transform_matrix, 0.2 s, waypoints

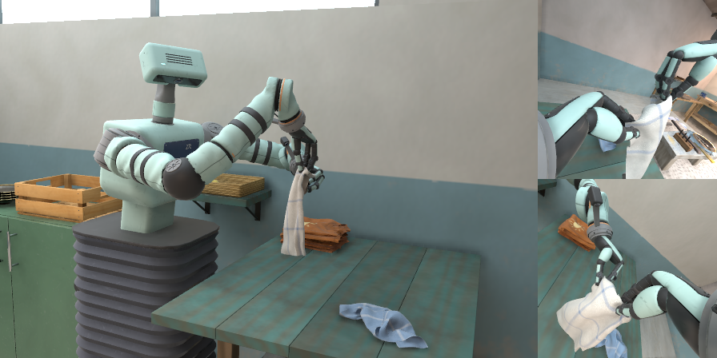R 522 -95 1152, 0 0 -100, 45 89 0, 0, tips 12 33 105, 17 45 106, 3 44 106. L 505 -31 1094, -1 -92 -39, -100 2 0, 0, tips 12 -30 105, 18 -41 105, 3 -39 105. Base. Camera 926 -1256 1324, -39 91 -16, 92 40 3
right matrix: -0.891 0.454 0.001 0.522 0.454 0.891 0.002 -0.095 0.000 0.003 -1.000 1.152; gripper: 0.000; thumb: 0.012 0.033 0.105; index: 0.017 0.045 0.106; middle: 0.003 0.044 0.106
left matrix: -0.010 -1.000 -0.012 0.505 -0.391 0.015 -0.920 -0.031 0.920 -0.004 -0.391 1.094; gripper: 0.000; thumb: 0.012 -0.030 0.105; index: 0.018 -0.041 0.105; middle: 0.003 -0.039 0.105
base: 0.000 0.000 0.000

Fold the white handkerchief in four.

right matrix: -0.891 0.454 0.001 0.522 0.454 0.891 0.002 -0.095 0.000 0.002 -1.000 1.152; thumb: 0.013 0.045 0.102; index: 0.017 0.038 0.103; middle: 0.004 0.040 0.104
left thumb: 0.014 -0.043 0.101; index: 0.017 -0.033 0.101; middle: 0.004 -0.035 0.103
